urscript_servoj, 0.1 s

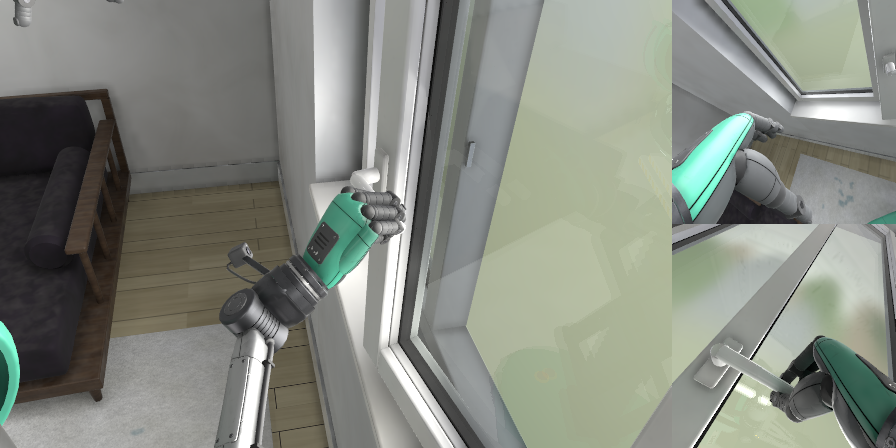R joints -33 77 23 130 133 62 -73, 491 -417 1324, 91 -39 -17, 16 -6 99, 0, tips 17 33 124, 18 43 123, 6 45 63, -10 43 56, -22 42 51. L joints 149 12 -90 75 -71 100 -115, 361 -42 1533, 0 0 -100, -100 0 0, 96, tips 15 12 123, 21 -106 124, 4 -106 125, -13 -107 122, -28 -104 102. Torso joints 400. Camera 10 -645 1704, 66 44 -61, 56 -83 1
servoj([-0.5694, 1.3503, 0.3970, 2.2754, 2.3176, 1.0895, -1.2701]) # right
rq_move(255) # right
set_thumb([0.017, 0.033, 0.124]) # right
set_index([0.018, 0.043, 0.123]) # right
set_middle([0.006, 0.045, 0.063]) # right
set_ring([-0.010, 0.043, 0.056]) # right
set_little([-0.022, 0.042, 0.051]) # right
servoj([2.5961, 0.2136, -1.5630, 1.3121, -1.2419, 1.7428, -2.0111]) # left
rq_move(0) # left
set_thumb([0.015, 0.012, 0.123]) # left
set_index([0.021, -0.106, 0.124]) # left
set_middle([0.004, -0.106, 0.125]) # left
set_ring([-0.013, -0.107, 0.122]) # left
set_little([-0.028, -0.104, 0.102]) # left
set_torso([0.400])

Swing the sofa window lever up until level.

servoj([-0.5539, 1.7231, 0.2539, 2.1625, 2.4841, 1.4014, -1.0130]) # right
set_thumb([0.021, 0.077, 0.101]) # right
set_index([0.025, 0.012, 0.100]) # right
set_middle([0.006, 0.044, 0.063]) # right
set_ring([-0.011, 0.043, 0.056]) # right
servoj([2.5931, 0.2226, -1.5640, 1.3186, -1.2427, 1.7404, -2.0125]) # left
